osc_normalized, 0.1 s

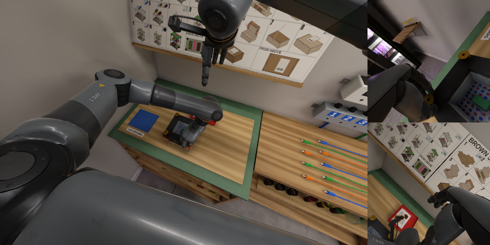R 503 48 454, 0 0 -100, 100 0 0, 96, tips 17 -13 122, 29 106 123, 6 107 125, -18 107 121. L 414 80 101, -1 0 -100, 89 -46 -1, 19, tips 17 -29 123, 25 -64 124, 6 -65 124, -14 -42 57. Base. Head 16 56. Camera 119 20 713, 54 15 -83, 28 -96 0

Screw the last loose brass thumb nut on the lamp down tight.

[0.000, 0.000, 0.000, 0.000, 0.000, 0.000, -1.00, 0.000, 0.000, 0.000, 0.000, 0.000, 0.000, 0.000, 0.000, 0.000, 0.000, 0.000, 0.000, -0.002, 0.006, 0.000, 0.000, 0.000, 0.014, 0.65, -0.005, 0.044, 0.007, 0.000, -0.019, 0.000, 0.000, -0.019, 0.012, 0.000, 0.011, 0.000, 0.000, 0.000, 0.000, 0.000, 0.000]
